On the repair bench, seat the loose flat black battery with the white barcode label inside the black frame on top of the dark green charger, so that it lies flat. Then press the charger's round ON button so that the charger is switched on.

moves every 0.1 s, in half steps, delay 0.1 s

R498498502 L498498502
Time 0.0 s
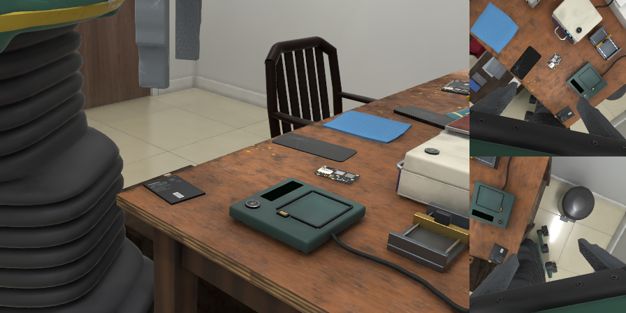C522 R482531372500600500485500401110e427410394 L533514460500600500485500401110e463419486

R497502510500502500500
R497508522500506500500
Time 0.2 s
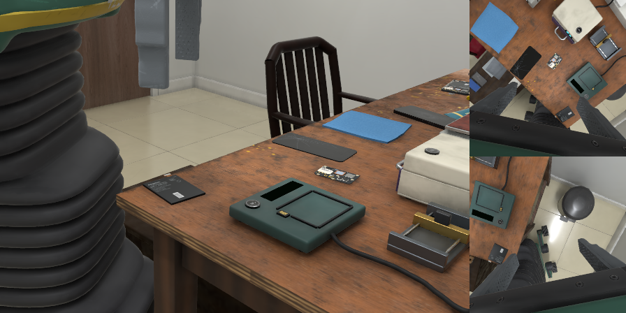C522 R482531373500600500485500401110e427410394 L533514460500600500485500401110e464419486

R494520544500512500500
R491532563500520500500
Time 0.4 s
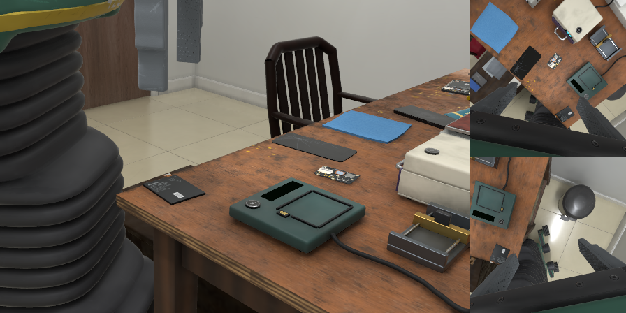C522 R482533377500600500481500402110e428410394 L532514459500600500485500401110e464419486

R489540579500524500500
R490544587500526500500
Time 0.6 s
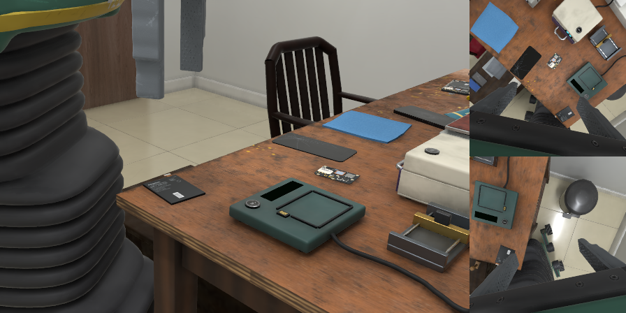C522 R481538385500600500472500404110e430411396 L532514460500600500485500401110e464419486

R489548591500526498500
R489548591500526498500
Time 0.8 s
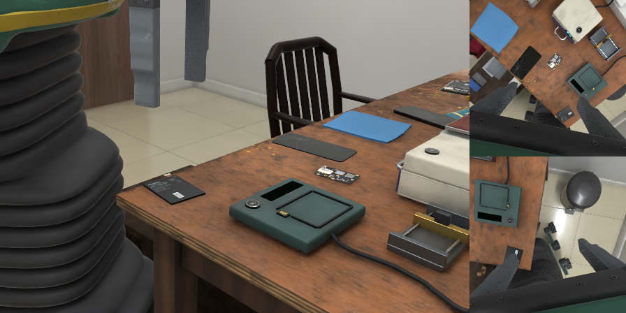C522 R480542392499600499465499406110e432411397 L532514460500600500485500401110e464419486

R490534567502520500500
R494514531e518506490
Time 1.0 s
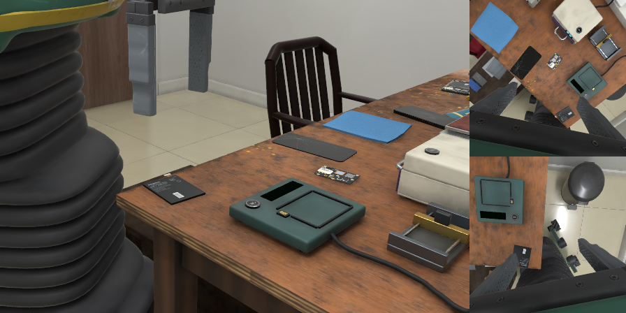C522 R479547401499600499456499410110e436412400 L533514460500600500485500401110e464419486

R499500508502502498500e506502469
R498498498e503502466
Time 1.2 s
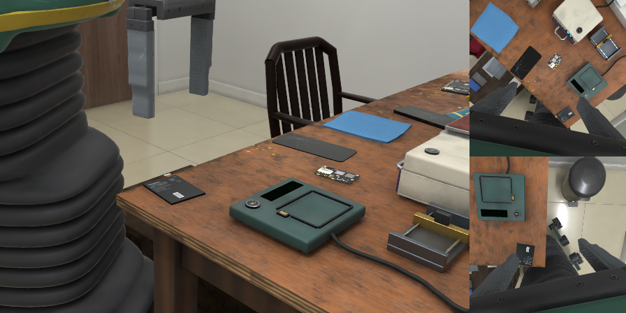C522 R479548404499600500454499411110e438413400 L533514460500600500485500401110e464419486

Re503504468
Re503506466
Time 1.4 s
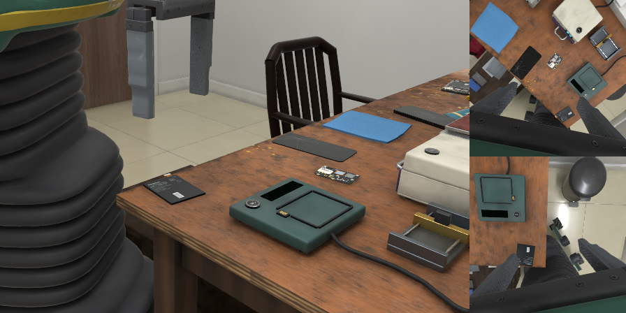C522 R479548403500600500454500411110e438413395 L532514460500600500485500401110e464419486

Re503506464
Re505506462
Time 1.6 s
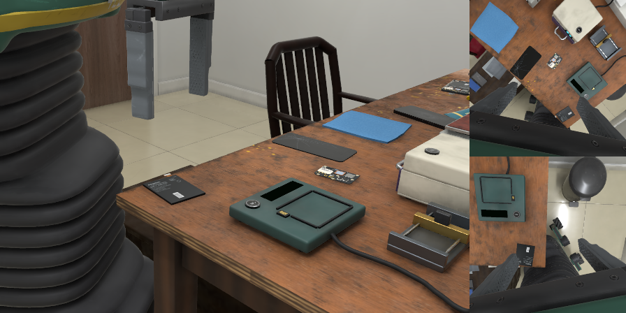C522 R479548403500600500454500411110e438414391 L533514460500600500485500401110e464419486

Re506508458
Re506512456
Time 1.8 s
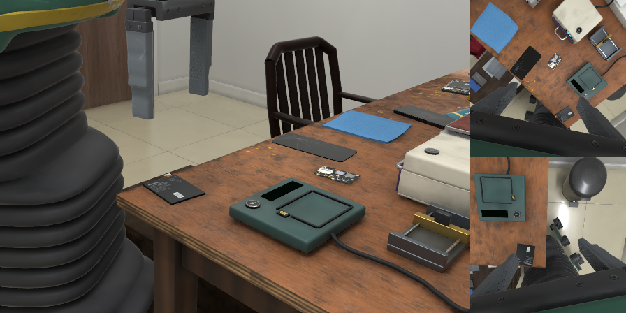C522 R479548403500600500454500411110e439414389 L533514460500600500485500401110e464419486

R497500504500502500469e508514459
R495518534500510500500e532518486
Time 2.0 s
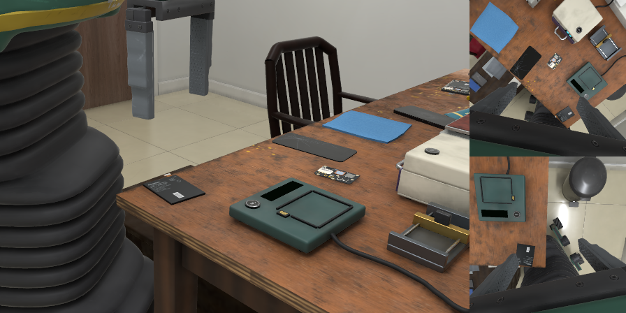C522 R479548403500600500454500411110e439415384 L533514460500600500485500401110e464419486

R492540568500520500500e561524525
R490556583498526500500e575530555
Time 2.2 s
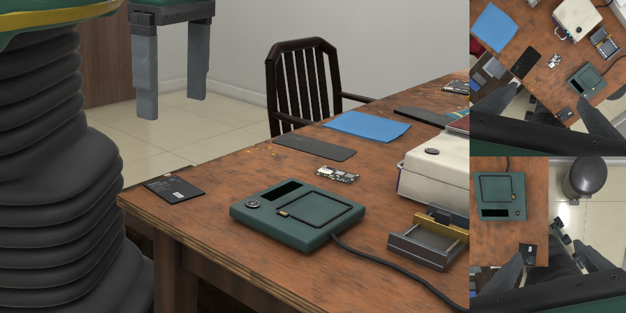C522 R478551408500600500450500414086e442417382 L532514459500600500485500401110e464419487

R490560583498528498500e572534573
R491564579500528498500e567538586
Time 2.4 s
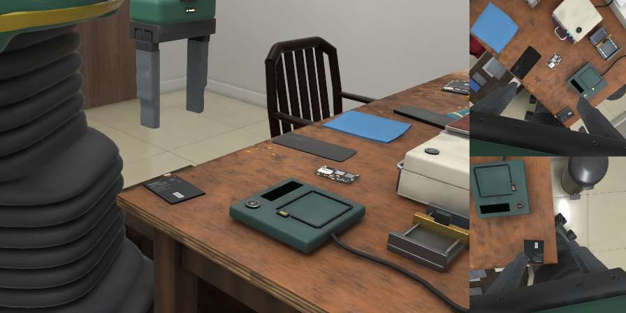C522 R477560419500600499439499420079e454422392 L533514460500600500485500401110e463419486

R490568571502528498500
R492574555500526498500
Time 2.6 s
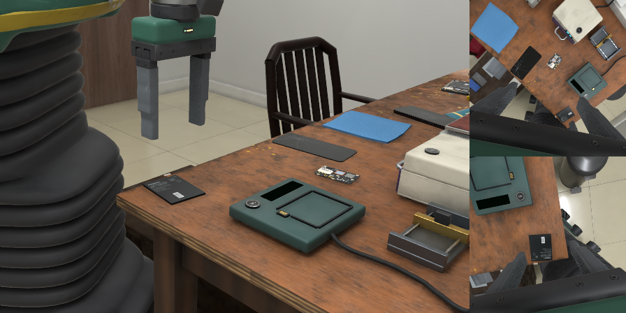C522 R477568427499600500432500427079e461427402 L533514460500600500485500401110e463419487

R494574540500522498500
R497560524500514498500
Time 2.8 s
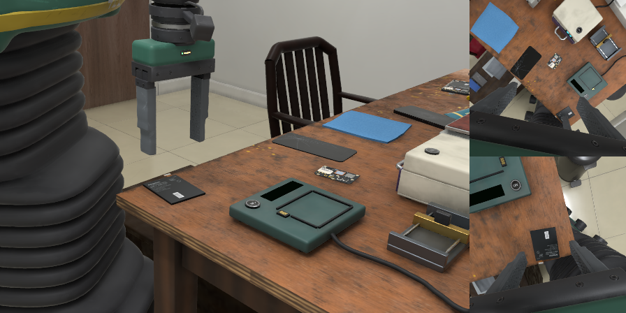C522 R476576431499600500426499433079e465433413 L533514460500600500485500401110e463419486

R499540508
R500518500500502498500
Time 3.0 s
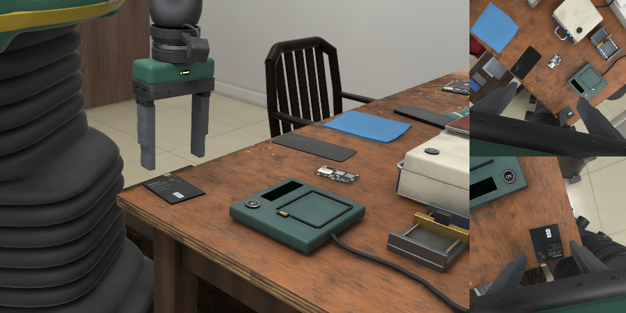C522 R476581432499600500424499435079e467436420 L533514460500600500485500401110e463419486

hold
hold
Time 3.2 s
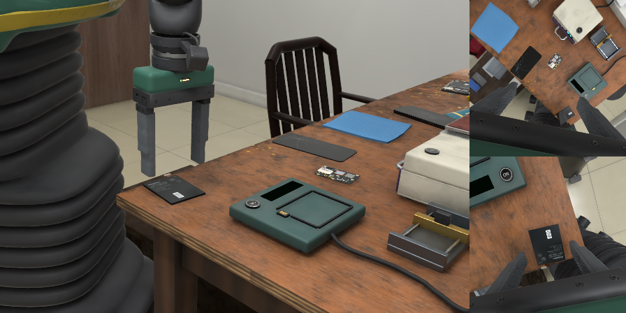C522 R476582432500600500424500435079e467437421 L533514460500600500485500401110e463419486

hold
R498498500
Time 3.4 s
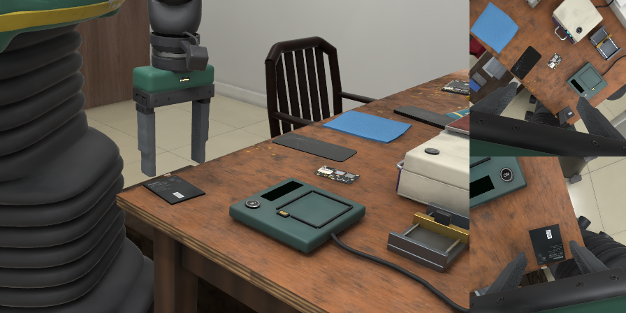C522 R476582432500600500424500435079e466437421 L533514460500600500485500401110e463419486

hold
hold
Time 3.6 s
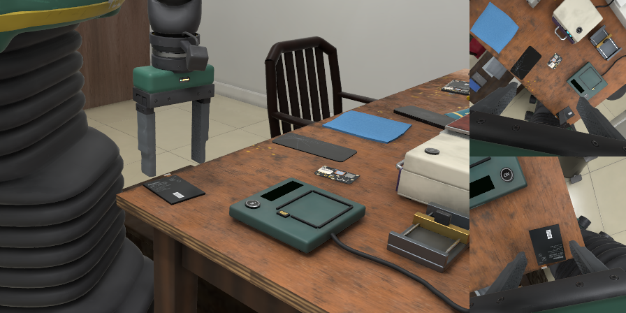C522 R476582432500600500424500435079e466437422 L533514460500600500485500401110e463419486

Re511504479
Re517506462
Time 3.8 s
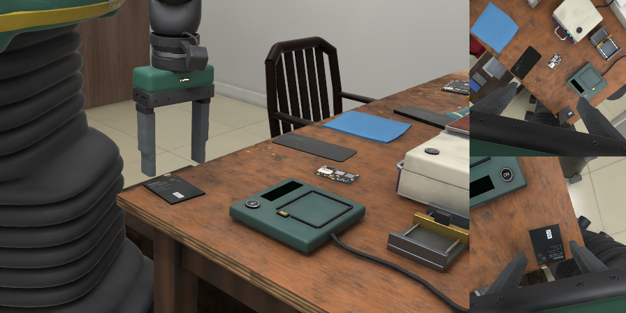C522 R476582432500600500424500435079e467437420 L533514460500600500485500401110e464419486

Re521510450
Re524514443
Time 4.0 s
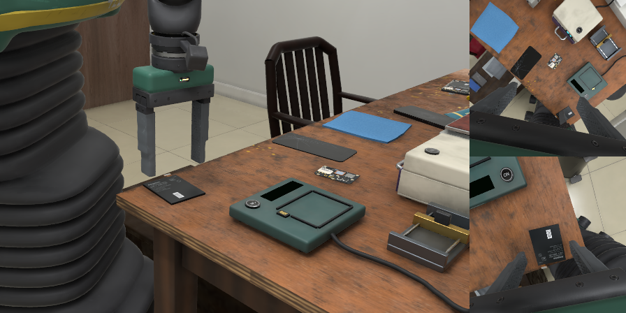C522 R476582432500600500424500435079e469438415 L533514460500600500485500401110e463419487

Re528520433
Re526526427
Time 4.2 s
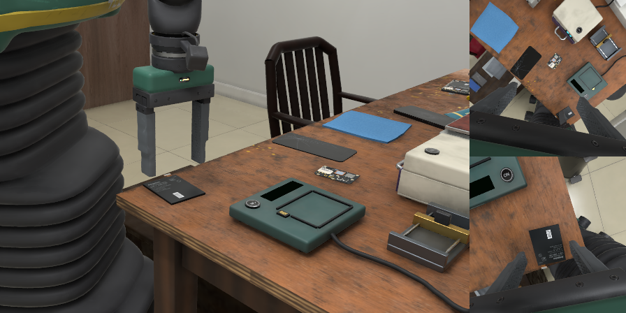C522 R476582432500600500424500435079e472439409 L533514460500600500485500401110e463419487

Re525532423
Re524538419
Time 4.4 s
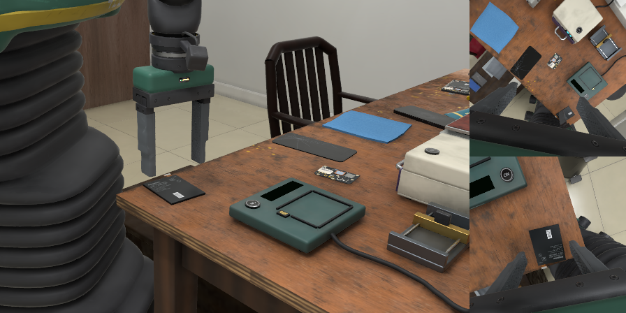C522 R476582432500600500424500435079e474442400 L533514460500600500485500401110e463419487

R498500500e524548417
Re520556416
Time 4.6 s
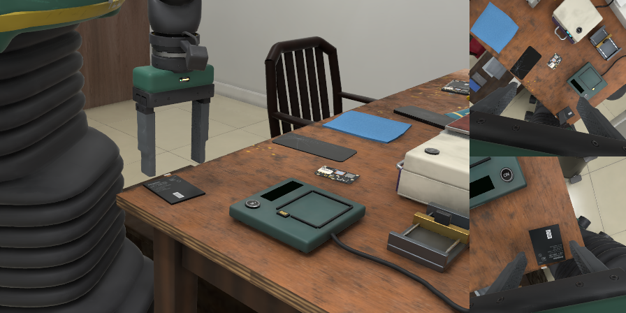C522 R476582432500600500424500435079e477447392 L533514460500600500485500401110e463419487

R498498500e516562417
Re510570419
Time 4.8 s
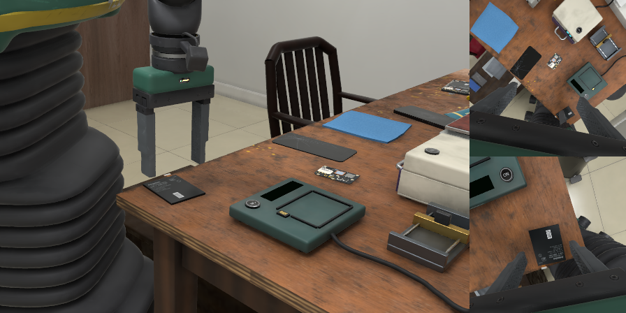C522 R476582432500600500424500435079e478450387 L533514460500600500485500401110e463419487

Re505578420
Re500588425 L498496500
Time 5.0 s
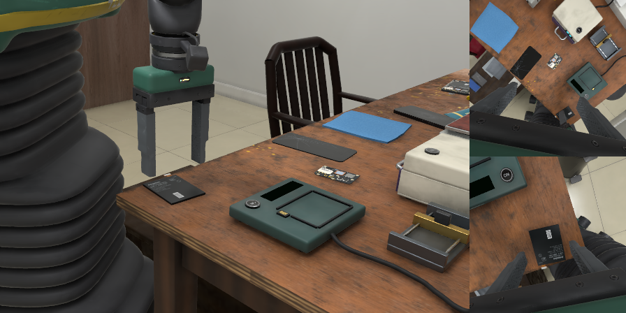C522 R476582432500600500424500435079e479462374 L533514460500600500485500401110e463419487

Re496594431
R498502500e492590444
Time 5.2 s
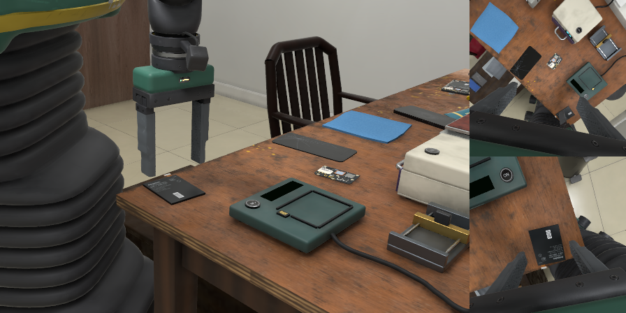C522 R476582432500600500424500435079e479466370 L533514460500600500485500401110e463419487

R498508500e495558475
R498518502e502530498
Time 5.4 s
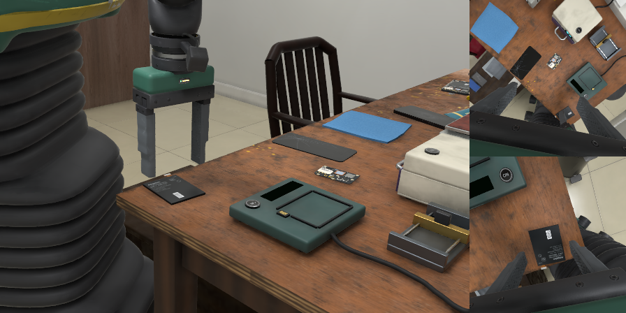C522 R476583432500600500424500435079e478478363 L533514459500600500485500401110e463419487

R498526502e505522507
R498530502
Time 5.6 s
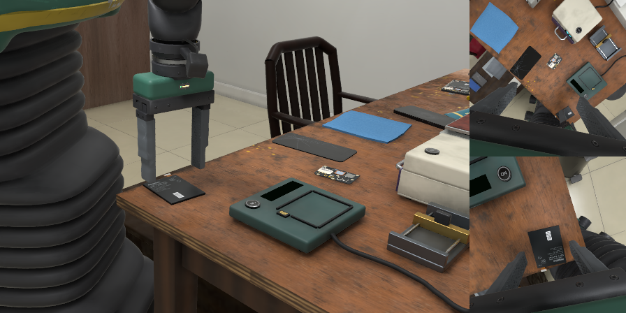C522 R476585432500600500424500435079e478479363 L533513459500600500485500401110e463419486

R498526502
R498520502
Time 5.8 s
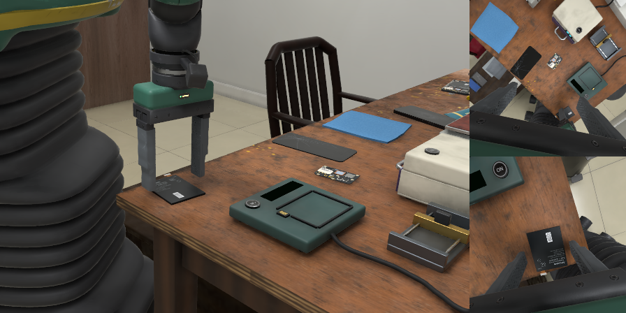C522 R476589432500600500424500435079e479483365 L533514460500600500485500401110e464419486

R498514500
R498508500
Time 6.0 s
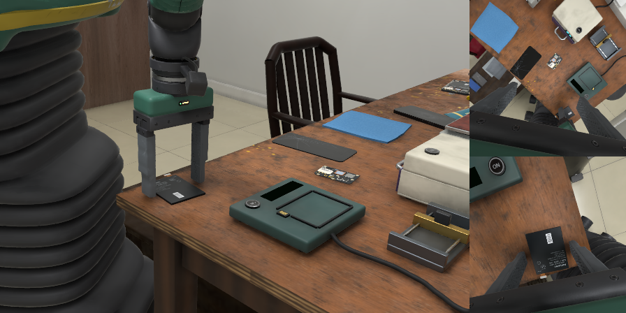C522 R476591432500600500424500435079e479484365 L533514460500600500485500401110e464419486

hold
hold
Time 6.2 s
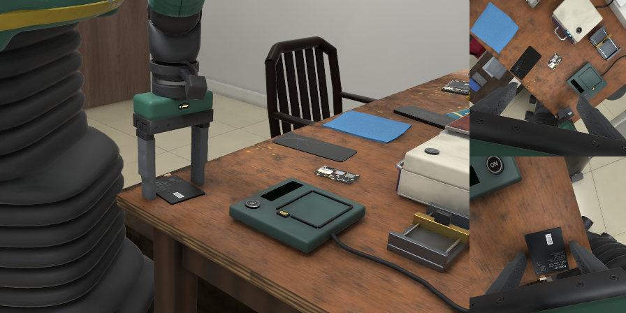C522 R476591432500600500424500435079e479484365 L533514460500600500485500401110e464419486

R498498500500500500480
hold
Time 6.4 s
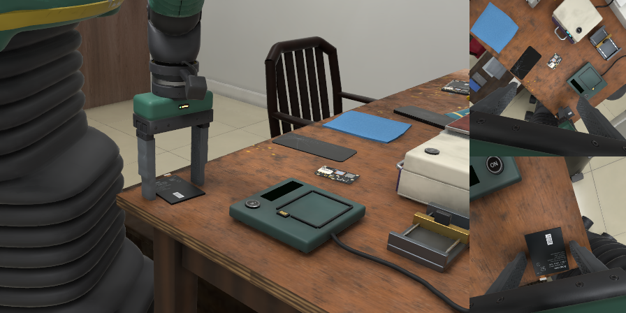C522 R476591432500600500424500435079e479484365 L533514460500600500485500401110e464419486

hold
hold
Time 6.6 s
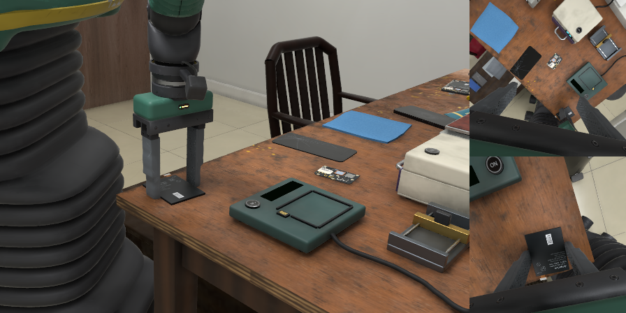C522 R476591432500600500424500435062e479484365 L533514460500600500485500401110e464419486

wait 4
R498496502
hold
hold
R498480500500496500500
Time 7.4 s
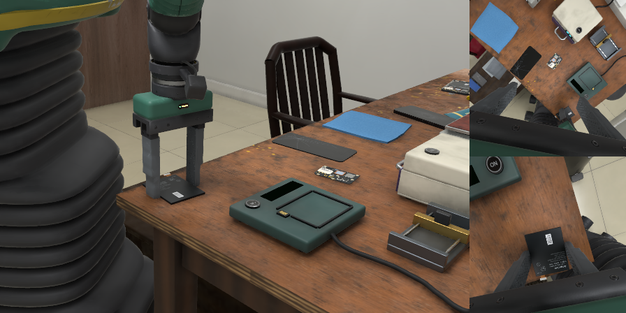C522 R476591432500600500424500435062e479484365 L533514460500600500485500401110e464419486

R500460500500486500500
R511440495500466500500e490452486
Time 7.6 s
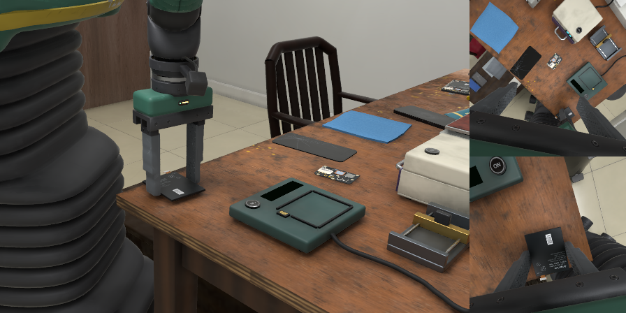C522 R476589432500600500425500433062e479483365 L533514460500600500485500401110e464419486

R526430490500446500500e484442486
R549440479500434502500e480446481
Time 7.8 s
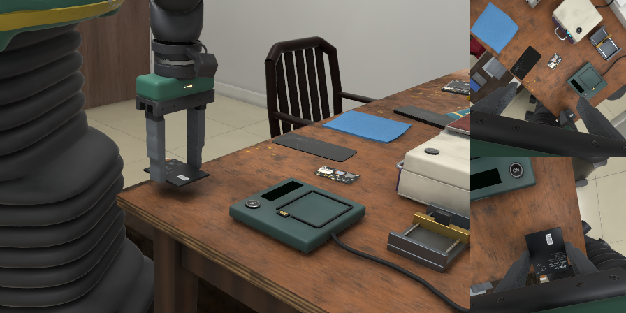C522 R479580431500600500441501419062e477475363 L533514460500600500485500401110e463419486

R569460469500428502500e481464479
R584480465500426500500e485486480
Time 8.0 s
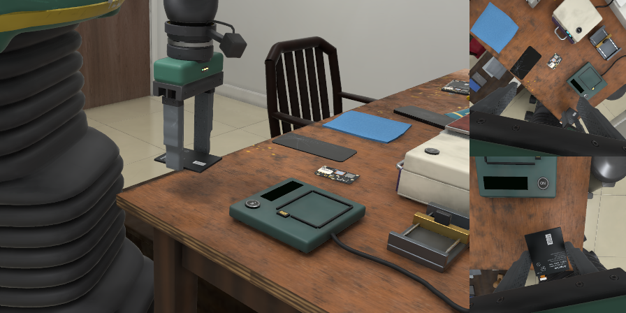C522 R486576428499600500465500407062e475470360 L533513460500600500485500401110e464419486

R588492464500426500500e490502482
R588496462500426500500e495510489
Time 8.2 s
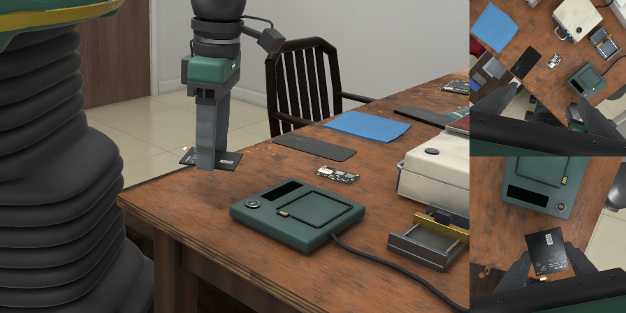C522 R495575424499600501491500400062e473470358 L533514460500600500485500401110e463419487

R586496462500426498500e499512494
R586498464500426498500e504518501
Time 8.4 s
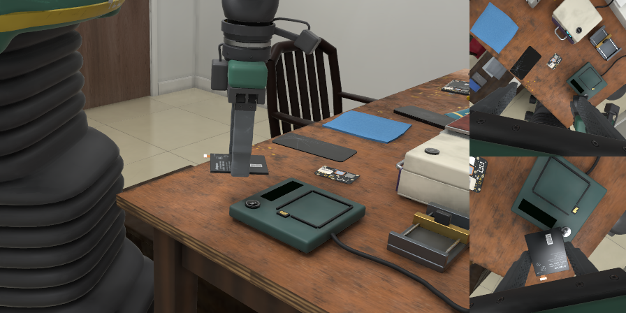C522 R503575421499600501512501401062e473471358 L533514460500600500485500401110e463419487

R586500464498426498500e507522505
R584506465498428498500e511528510
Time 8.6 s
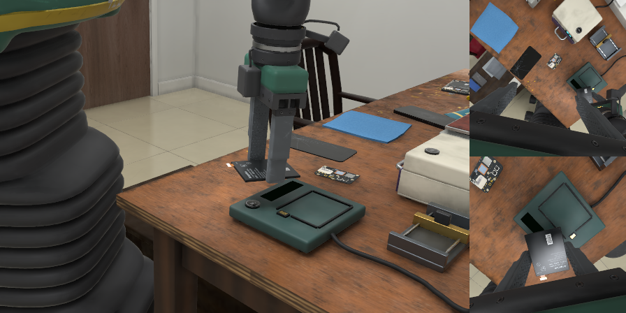C522 R512575417498600501538501407062e473473358 L533514460500600500485500401110e463419487

R575512468498434498500e512534512
R554520477500452498500e510528512
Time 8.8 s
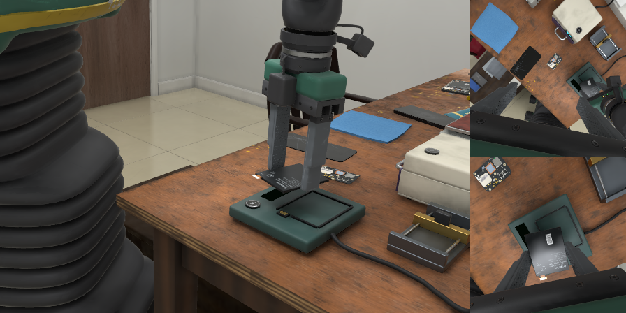C522 R523577412498600500565501424062e475478359 L533514460500600500485500401110e463419487

R530522486500472498500e509526509
R513514496498488498500
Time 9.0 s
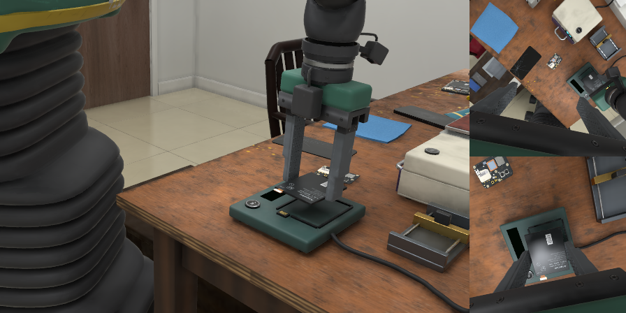C522 R526579411498600501572502430062e476479360 L533514460500600500485500401110e463419487

hold
R498498500
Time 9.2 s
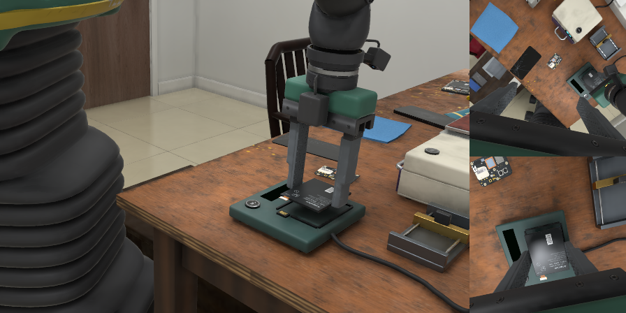C522 R527581410499600500574501432062e476481360 L533514459500600500485500401110e463419486

hold
hold
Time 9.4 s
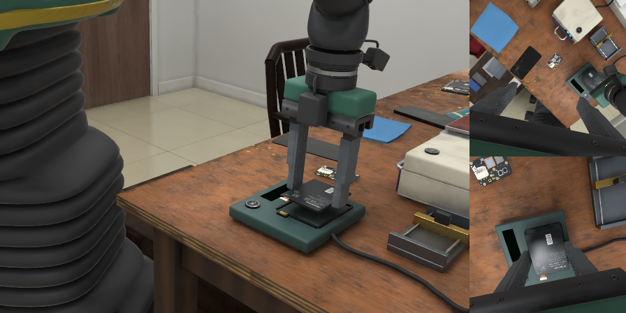C522 R527581410499600500574500432062e476481360 L533514460500600500485500401110e464419486

hold
R499506504500500498500
R499514504
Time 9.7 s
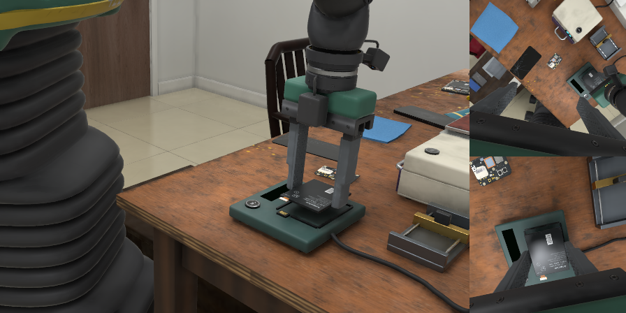C522 R527581410499600500574500432062e476481360 L533514460500600500485500401110e464419486

R499514504500500498500
R500510502
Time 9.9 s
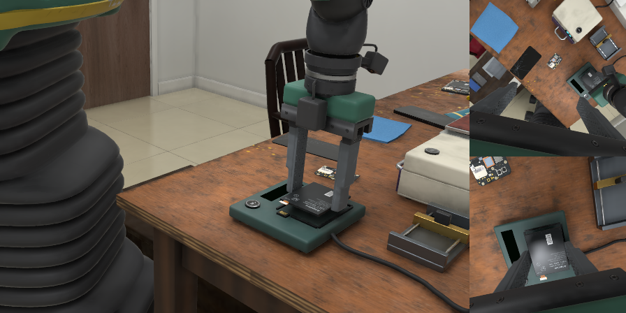C522 R527583411500600500574500432062e476482361 L533514460500600500485500401110e464419486

R498508502
R498506502
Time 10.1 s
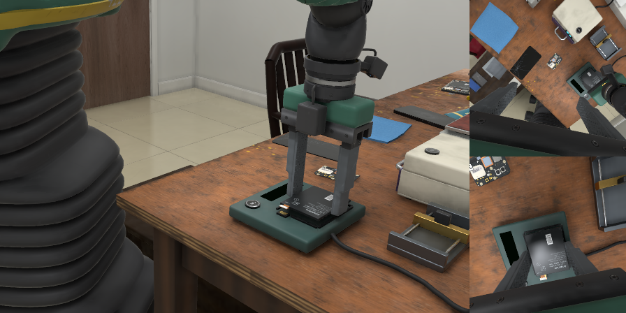C522 R527584411500600500574500432062e477483361 L533514460500600500485500401110e464419486

hold
hold
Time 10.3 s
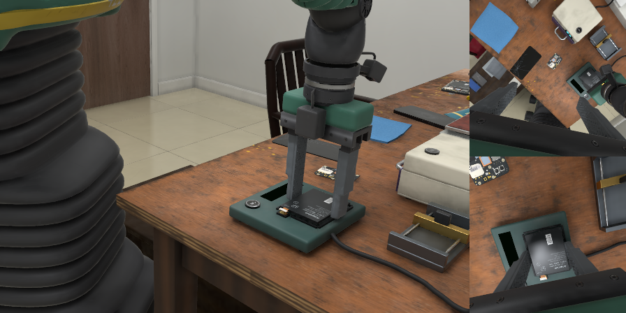C522 R527585411500600500574500432062e477483361 L533514460500600500485500401110e464419486

R498498500500500498510
R498498500500500498507
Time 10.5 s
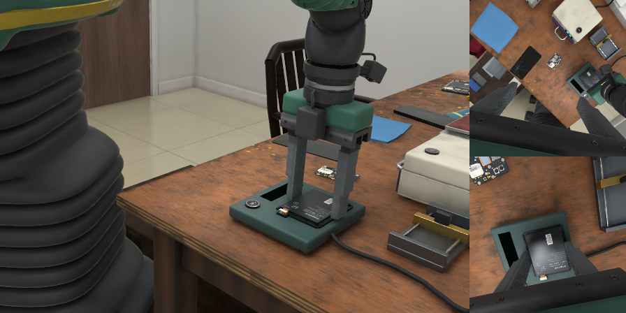C522 R527585411500600500574500432062e477483361 L533514460500600500485500401110e464419486

R498498502500500500500
hold
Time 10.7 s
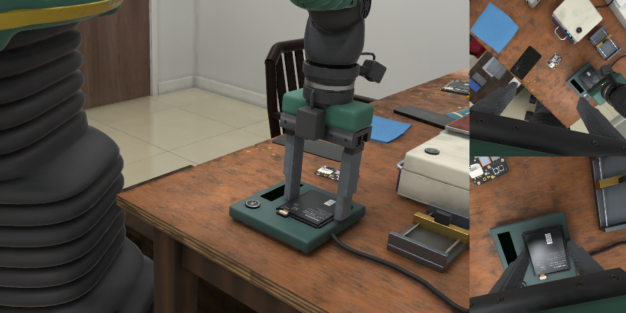C522 R527585411501600500574499432069e477483361 L533514460500600500485500401110e464419486

R498496502
R498486502
